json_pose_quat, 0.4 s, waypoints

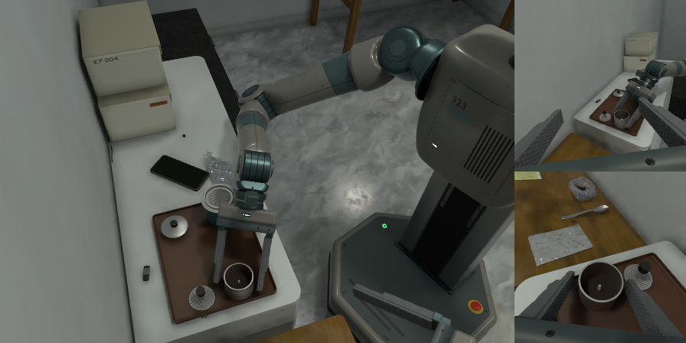R 628 -144 35, 55 50 -67, 68 -74 0, 87. L 623 119 295, 28 -91 -31, -96 -30 1, 128. Camera 862 230 913, -40 -52 -75, -80 60 1
{"right": {"position": [0.628, -0.144, 0.035], "rotation": [0.148, -0.850, -0.332, -0.381], "gripper": 0.087}, "left": {"position": [0.623, 0.119, 0.295], "rotation": [0.353, 0.653, -0.477, 0.471], "gripper": 0.128}}

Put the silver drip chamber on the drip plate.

{"right": {"position": [0.628, -0.143, 0.035], "gripper": 0.055}, "left": {"rotation": [0.353, 0.652, -0.477, 0.471]}}
